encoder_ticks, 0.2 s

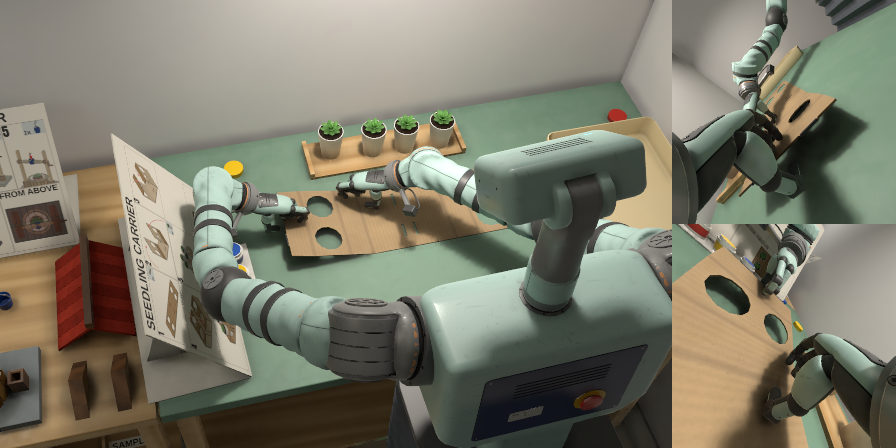R joints 54 3 -37 50 71 -45 -24, 572 105 9, 13 23 -96, 46 85 27, 24, tips 14 14 90, 13 64 92, 5 37 63. L joints 48 45 -38 52 143 -94 -68, 526 258 31, 0 -27 -96, 2 96 -27, 23, tips 14 -15 90, 14 -64 92, 5 -37 62. Torso joints 269. Base. Camera -426 414 1363, 57 -15 -81, -24 -97 1
2662,2081,1626,2621,2858,1532,1779,24,14,14,90,13,64,92,5,37,63,2590,2562,1612,2645,3679,984,1279,23,14,-15,90,14,-64,92,5,-37,62,269,0,0,2048

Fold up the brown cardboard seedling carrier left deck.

2660,2080,1626,2620,2858,1534,1776,24,13,14,90,14,65,92,5,37,63,2590,2559,1599,2673,3638,1018,1292,23,13,-14,90,14,-64,92,5,-37,62,269,0,0,2048
